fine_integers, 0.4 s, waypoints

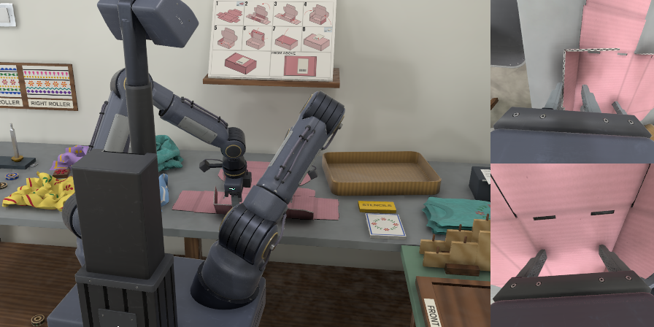R 510 -170 17, -3 38 -93, -100 -8 0, 100. L 399 -92 54, 27 2 -96, 96 7 27, 35. Base. Camera -1016 -443 801, 90 21 -39, 22 -98 -1
51030,-17016,1738,-20981,19292,4099,9990,39871,-9200,5354,20020,21570,3005,3480,0,0,0

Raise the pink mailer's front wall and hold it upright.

50751,-17082,-1,-21029,19333,4052,10000,42489,-8978,6122,21173,22856,460,1831,9,-11,1
